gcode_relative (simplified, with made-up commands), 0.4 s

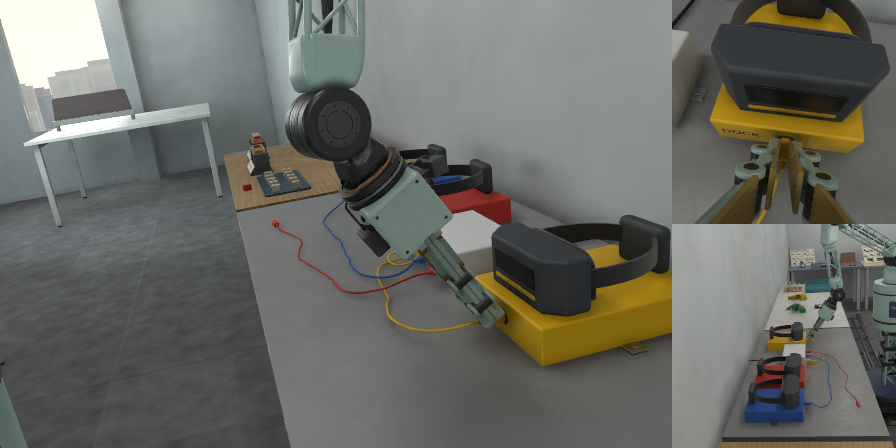R 338 -618 53, 0 -54 -84, -100 -1 0, 11. Camera -330 -309 430, 94 -17 -30, -22 -97 -14

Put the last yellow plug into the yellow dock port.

G91 G1 X0.0 Y-2.8 Z-0.2 A0.3 B0.1 C0.0 S29.8
